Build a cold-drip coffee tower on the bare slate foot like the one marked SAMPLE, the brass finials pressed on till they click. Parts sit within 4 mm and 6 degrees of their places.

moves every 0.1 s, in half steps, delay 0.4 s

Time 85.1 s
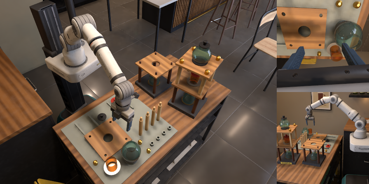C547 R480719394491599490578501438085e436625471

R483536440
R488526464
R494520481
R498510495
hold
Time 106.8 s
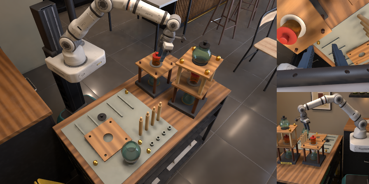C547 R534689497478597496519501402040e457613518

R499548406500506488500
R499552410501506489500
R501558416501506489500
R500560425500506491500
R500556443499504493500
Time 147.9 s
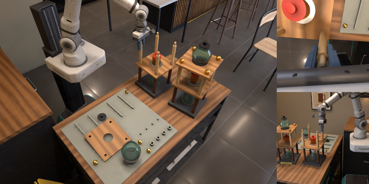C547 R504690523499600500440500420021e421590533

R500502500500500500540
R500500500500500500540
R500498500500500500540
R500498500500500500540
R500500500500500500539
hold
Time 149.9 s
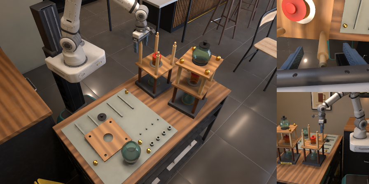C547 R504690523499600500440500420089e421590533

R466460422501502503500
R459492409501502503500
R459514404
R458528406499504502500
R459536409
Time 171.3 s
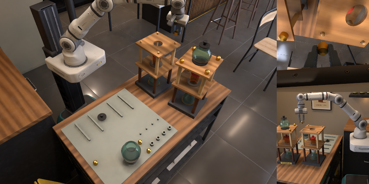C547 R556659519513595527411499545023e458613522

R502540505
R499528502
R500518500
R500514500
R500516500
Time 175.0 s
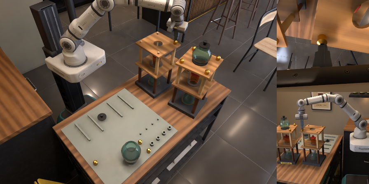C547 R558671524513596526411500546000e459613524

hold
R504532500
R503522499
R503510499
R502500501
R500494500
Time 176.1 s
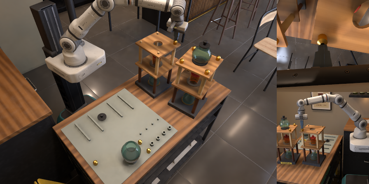C547 R558671524513596526411500546000e459614524

R496476491
R485468469
R474468444
R465480419497500501500
R457496403495498502500
R455512400494500503500
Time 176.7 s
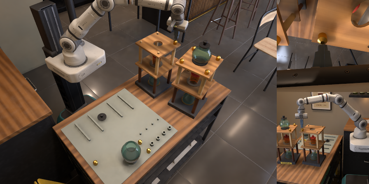C547 R558669523513596526411499545000e459613524

R455520400495500504500
R456528401495500504500
R458534402494500503500
R457540403494500503500
R458544406494500503500
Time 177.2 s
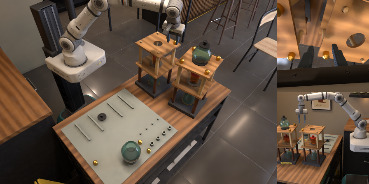C547 R550665504512596524411500545040e453610516

R459550409494500503500
R461556410494500503500
R461560413494500503500
R462562415494500503500
R463564418492500502500
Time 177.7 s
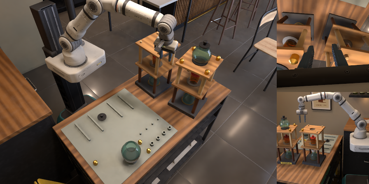C547 R538673477509598519411499545040e449611506

R463568418492500502500
R464570421494500503500
R466574422493500505500
R467574423494500503500
R468574425494500503500
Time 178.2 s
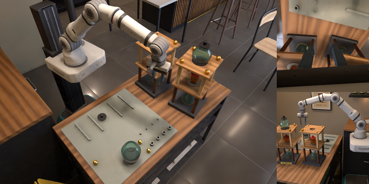C547 R527691451506599513411500545040e448615495

R467576427494500503500
R469580428494500503500
R470582431495500502500
R470580431495500502500
R469578433495500502500
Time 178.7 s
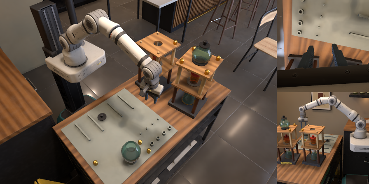C547 R518711429503600508411499545040e450625483

R472576439495500502500
R476568448495500502500
R482554458
R487534470
R491520484
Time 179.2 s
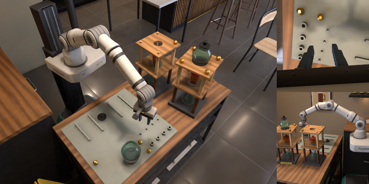C547 R511731412501600504411499545040e450639471

R497508494497500501500
hold
hold
hold
R499508502
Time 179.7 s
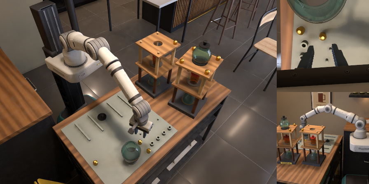C547 R506746400500600501411500545040e450650464

R499518502
R500534500
R500548500
R500556500
R500558500
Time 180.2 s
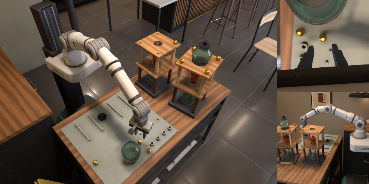C547 R506747400500600500411500545040e451650464

R500552500
R500546500
R500532500
R500520500
R500508500
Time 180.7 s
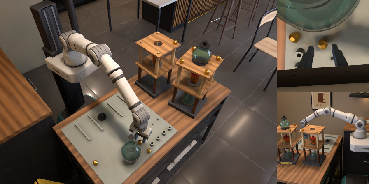C547 R506761400500600500411499545040e452658462

hold
hold
R499498502500500500460
hold
hold
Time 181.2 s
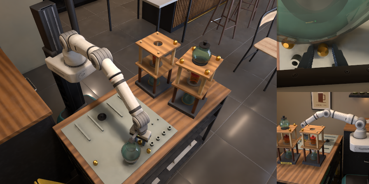C547 R506768400500600500411500545040e453663461

R500500500
hold
hold
R500498500
R500490500
R500478500
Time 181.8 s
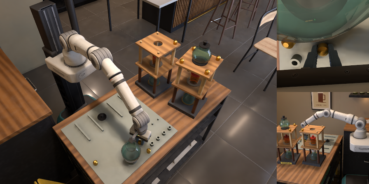C547 R506768400500600500411500545023e453663461

R499464502
R500452504
R504436518502496501500
R507422533502492501500
R508412548500490500500
R509408555500490500500
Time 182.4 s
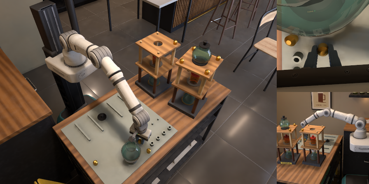C547 R506765400500600500411500545023e453660462

R511410559500490500500
R512412561502488501500
R511412563502486501500
R511412563500486500500
R512414566500486500500
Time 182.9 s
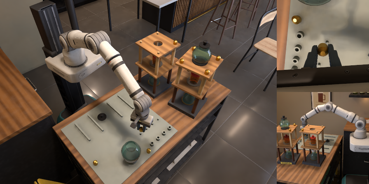C547 R507743409500600500408500539023e451641470

R513416569502486501500
R513418569502486501500
R513420569500486500500
R512422573500484500500
R514422574502484501500
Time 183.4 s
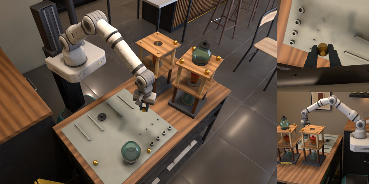C547 R511719427500600500404500527023e447622484

R515424577502484501500
R516428579501484498500
R515430581501484498500
R514432583502484501500
R515436584502484501500
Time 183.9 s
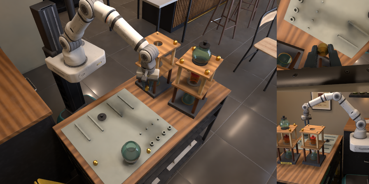C547 R514697446499600500401499513023e442609498

R518440588500484500500
R516444591500484500500
R518448592500484500500
R517452594502484501500
R518458596502484501500
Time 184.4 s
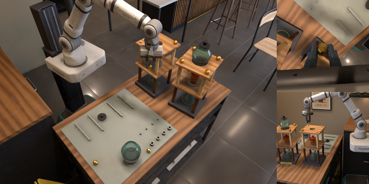C547 R518679468499600501400500498023e437601511

R518464599500484500500
R519470602500486500500
R518476604501486498500
R518482604503486499500
R520488605502488501500
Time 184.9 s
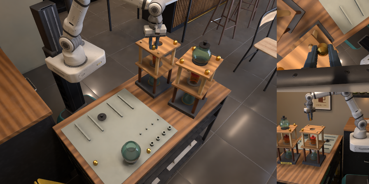C547 R522665493499600500402499483023e434597522

R522494606500488500500
R519502602500488500500
R516504596501490498500
R515506581503492499500
R513506564502494501500
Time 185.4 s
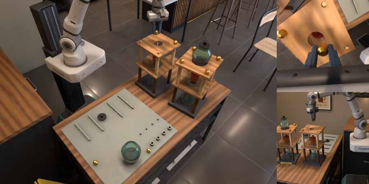C547 R527659522499600500405499470023e435596531

R508504543
R503502527500498500500
R500500512
R501500503
hold
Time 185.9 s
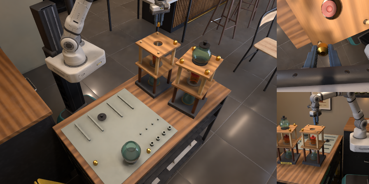C547 R531660545499600500408499462023e438598539

hold
R500508500
R500520500
R498536499
R498546499
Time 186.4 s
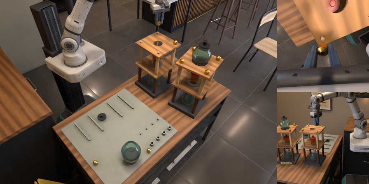C547 R532661549499600500408499461023e439598540

R500544500
R500536500
R500524500
R500516500
R500514500
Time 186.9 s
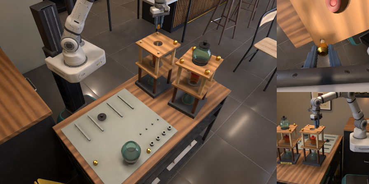C547 R531668549499600500408499461023e439599540

R500516500
R500516500
R498514499
R498508499
R500504500
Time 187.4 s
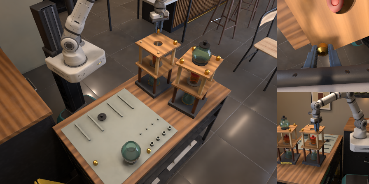C547 R531674549499600500408499461023e441599541

hold
hold
R500510500
R500518500
R500524500
R500530500
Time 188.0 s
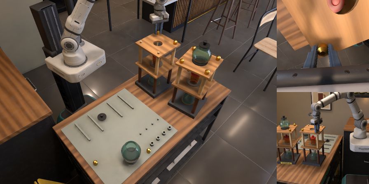C547 R531677549499600500408500461023e441599541

R500534500
R500532500
hold
hold
R503522499
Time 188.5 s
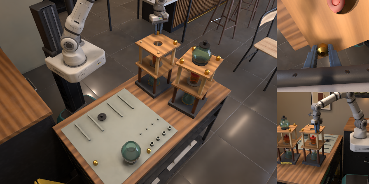C547 R531678549500600500408500461023e441599541

R503512499
R502502501
R500494500500500500500
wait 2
R500498500
R500502500
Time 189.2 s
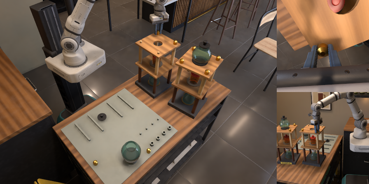C547 R531678549499600500408499461023e441600541

hold
hold
R500500500500500500517
hold
hold
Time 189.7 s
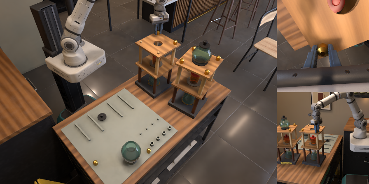C547 R531678549500600500408500461023e441599541

hold
hold
R498490499
R498476499
R495454493
R490442481500498500500
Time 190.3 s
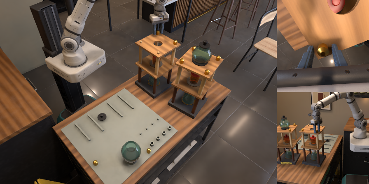C547 R531678549500600500408500461040e441599541

R475454450
R462472420500496500500
R453488403500496500500
R451498402500496500500
R452504405500496500500
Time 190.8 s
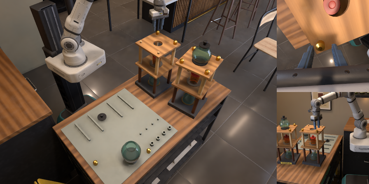C547 R530668546500600500408500460040e438598540

R455508404499496502500
R453512403499496502500
R453516403498496499500
R452518405498494499500
R454520406499494502500
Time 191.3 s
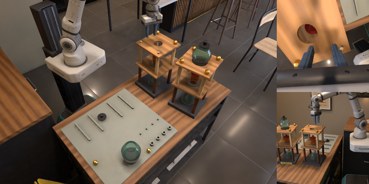C547 R518666520500600501410500457040e427593532

R455524407499496502500
R455528407499496502500
R454530406498494499500
R455532407498494499500
R456534410499494502500
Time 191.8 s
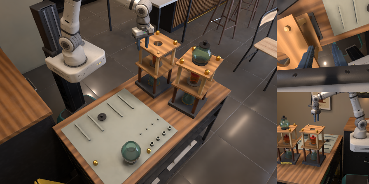C547 R506671494500600501412500452040e421591525

R456536410499494502500
R456538410
R455540411498496499500
R457542412498494499500
R457544412500494500500
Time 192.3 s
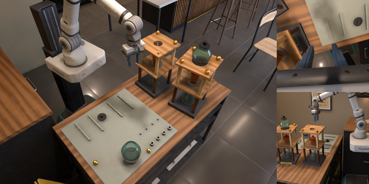C547 R495679471500600501414500448040e420592518

R457546412499494502500
R459546413497494501500
R459548416498494499500
R458550415500494500500
R458554415499494502500
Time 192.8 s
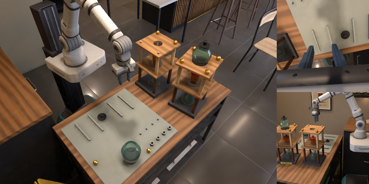C547 R483690447500600501417501444040e421595506

R459554416
R460554419498496499500
R460556419500494500500
R460558419500494500500
R460560419498496499500
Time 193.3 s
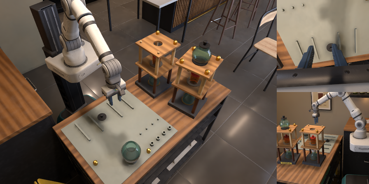C547 R471706421500600501421500439040e423603490

R461560421498496499500
R461560421499494502500
R461562421
R461562421498496499500
R464560425498496499500
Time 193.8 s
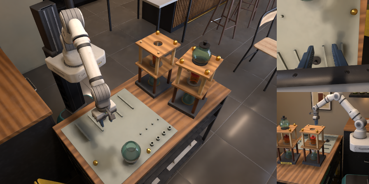C547 R462720401500600501423501436040e423616472

R465558431
R471550441500498500500
R478540453498498499500
R483526468
R490514481
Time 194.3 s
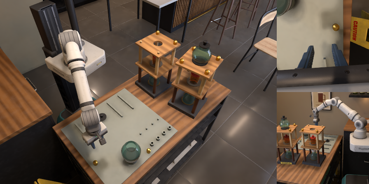C547 R451738377500600501426501433040e421635456

R496506491
hold
hold
hold
R500498500500498500500
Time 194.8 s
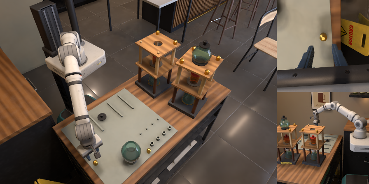C547 R446746368500600501427501432040e419648448

R500500500
R500508500
R500518500
R500532500
R500546500
R500558500
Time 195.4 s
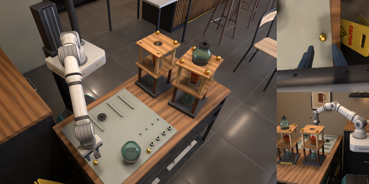C547 R446747368500600501427501431040e419649448

R500558500
R499554502
R500546500
R500532500
R500520500
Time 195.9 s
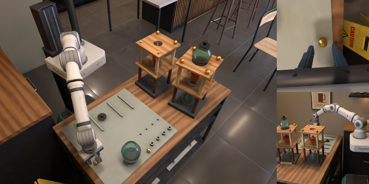C547 R447758368500600501427501431040e420655446

R500508500
hold
hold
hold
R500498500500500500460
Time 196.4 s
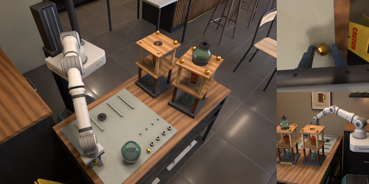C547 R447768368500600501427501431040e420662444

hold
hold
hold
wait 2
R499494502
R499484502
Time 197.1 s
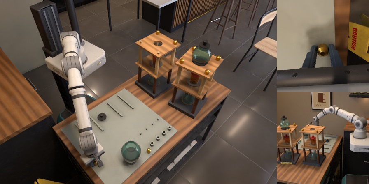C547 R447768368500600501427501431027e420662444

R500472500
R502460501
R506448515
R514436537
R523430558
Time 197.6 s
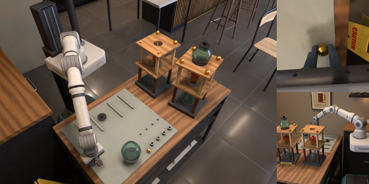C547 R446765368500600501427501431023e420661444

R527430572
R530434578
R533436582
R532438584502500501500
R533440585
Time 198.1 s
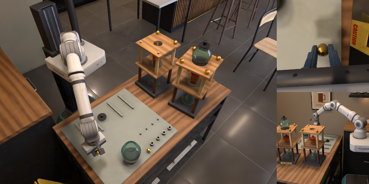C547 R450750377500600500427500431023e421645450

R533442585
R532442586
R532444586
R535444586
R535444586
